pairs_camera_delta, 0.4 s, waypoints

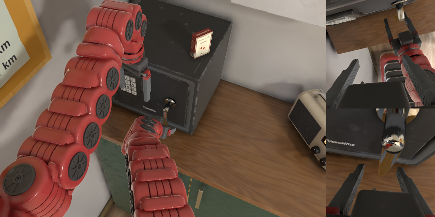R 4 64 1105, 25 -1 97, 93 29 -23, 60. L -84 -53 919, -1 61 79, 82 45 -34, 80. Camera 975, 0 -61 -79

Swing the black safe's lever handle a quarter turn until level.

R: position x=+7 y=-13 z=+4 rotation rx=+3.2 ry=-0.3 rz=-1.5 grip=-60 | L: position x=+1 y=+0 z=+0 rotation rx=+0.1 ry=+0.0 rz=+0.0
